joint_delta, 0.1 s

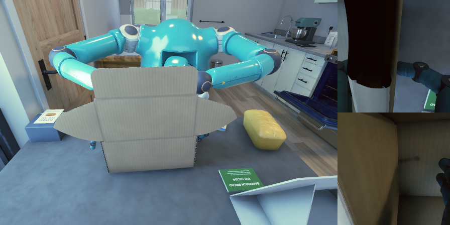R joints 68 65 -59 101 79 -90 -40, 466 -281 54, -1 -7 -100, 0 100 -7, 122, tips 0 -69 148, 12 71 148, -12 71 148. L joints 91 33 -77 88 86 -81 -17, 471 7 65, 1 -5 -100, -1 100 -5, 4, tips 0 11 128, 12 -11 131, -12 -11 131. Torso joints 474. Base. Camera 988 -137 498, -86 10 -50, 9 100 4

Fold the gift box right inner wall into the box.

R500499499499499500500504t500493498i500504499m500504499 L498501500500500502499496t500489493i500510495m500511493 B500500500
